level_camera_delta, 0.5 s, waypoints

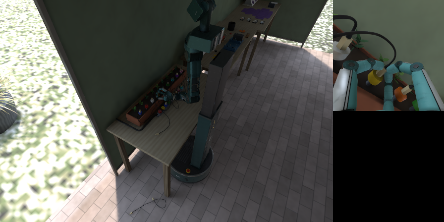R -98 1193 1366, -84 -4 53, 53 -26 81, 6, tips 0 -20 139, 4 2 135, -8 4 135. Base. Camera 2154, -1 73 68, 100 1 0

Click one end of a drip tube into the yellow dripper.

R500501500500500498494t500518488i491495487m510494488 B500500500
